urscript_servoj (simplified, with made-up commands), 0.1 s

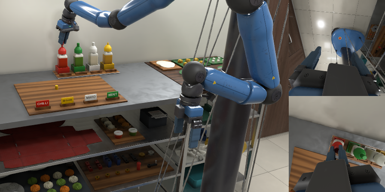R joints 59 50 51 0 -82 0, 444 -810 190, 18 -29 -94, -85 -52 0, 14. L joints 0 -33 145 0 -112 0, 222 216 114, 0 0 -100, 0 -100 0, 94. Torso joints 753. Base. Camera 779 1113 673, -37 -85 -38, -92 38 7
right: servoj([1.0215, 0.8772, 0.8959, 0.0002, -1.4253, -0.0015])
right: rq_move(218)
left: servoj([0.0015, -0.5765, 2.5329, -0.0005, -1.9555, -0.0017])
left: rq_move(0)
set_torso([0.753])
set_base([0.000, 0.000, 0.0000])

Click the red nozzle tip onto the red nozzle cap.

right: servoj([1.0216, 0.8746, 0.8809, 0.0003, -1.4084, -0.0015])
right: rq_move(255)
left: servoj([0.0002, -0.5766, 2.5330, -0.0007, -1.9555, -0.0004])
set_base([0.000, 0.000, 0.0001])
